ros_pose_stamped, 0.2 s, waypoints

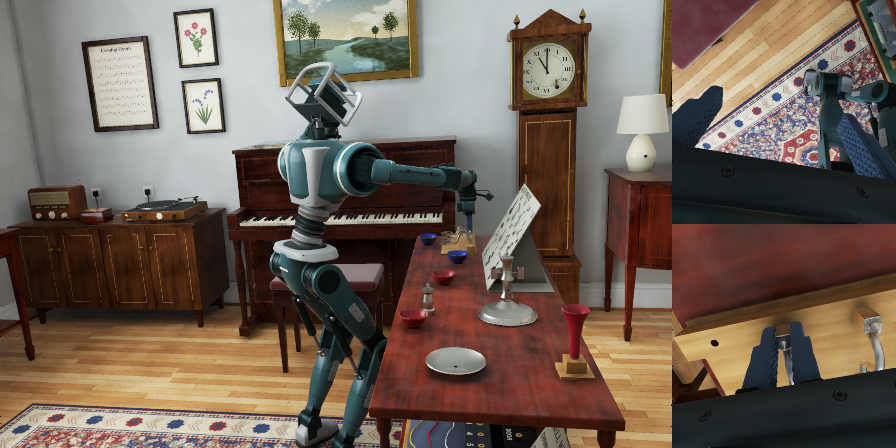R 594 -176 57, 3 -2 -100, -70 -72 -1, 13. L 299 379 244, 0 -1 -100, -6 -100 1, 110. Base. Camera -1035 -1795 592, 51 83 -21, 84 -54 -6
right_pose: {position: {x: 0.5941, y: -0.1760, z: 0.0567}, orientation: {x: 0.926, y: -0.377, z: 0.017, w: 0.002}}
right_gripper: {position: 0.0133}
left_pose: {position: {x: 0.2989, y: 0.3794, z: 0.2439}, orientation: {x: 1.000, y: -0.029, z: -0.002, w: 0.005}}
left_gripper: {position: 0.1100}
base: {forward: 0.0000, left: 0.0000, turn_left: 0.000}

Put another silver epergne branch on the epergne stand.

right_pose: {position: {x: 0.5944, y: -0.1763, z: 0.0633}, orientation: {x: 0.926, y: -0.378, z: 0.014, w: 0.003}}
right_gripper: {position: 0.0000}
left_pose: {position: {x: 0.2983, y: 0.3802, z: 0.2440}, orientation: {x: 1.000, y: -0.029, z: -0.002, w: 0.005}}
base: {forward: 0.0001, left: 0.0000, turn_left: 0.000}
